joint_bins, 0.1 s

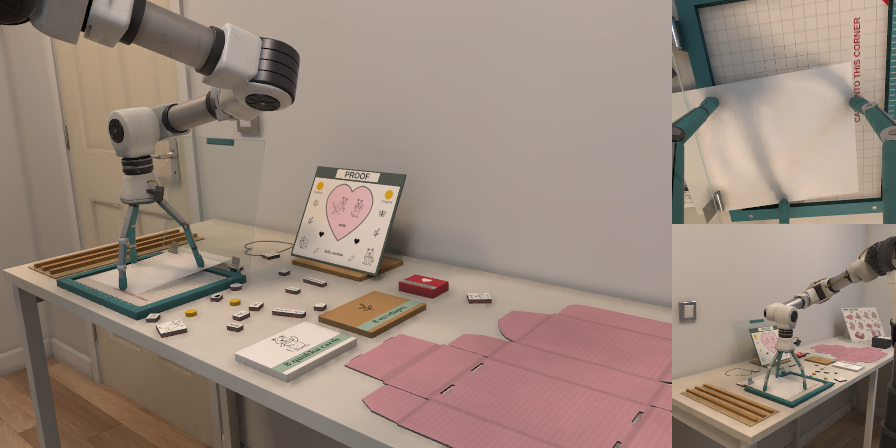R joints 40 63 -65 110 -119 78 130, 389 -277 23, 3 -2 -100, -8 100 -2, 175, tips 0 -97 199, 84 49 199, -83 48 200. Torso joints 498. Base. Camera -866 -535 394, 97 -10 -23, -11 -99 -4

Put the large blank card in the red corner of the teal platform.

128 130 126 131 127 126 116 255 128 128 128 128 128 128 127 128 128 128 128 128 128
